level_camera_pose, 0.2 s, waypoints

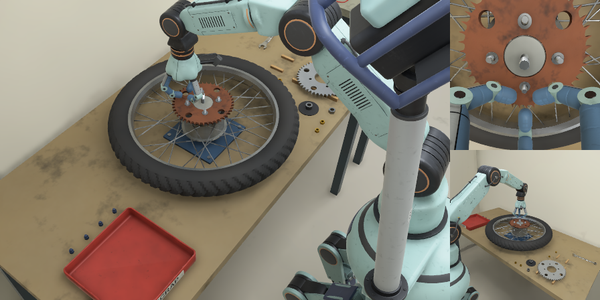R -114 923 1010, 0 100 1, -36 1 -93, 22, tips 0 -20 132, 16 10 132, -16 10 132. Base. Camera 1083, -1 75 66, 100 1 0
R472731503500600501464501407022t500500500i500500500m500500500 B500500500

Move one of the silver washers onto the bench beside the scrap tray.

R472731503500600501464501407025t500499501i502501501m498501501
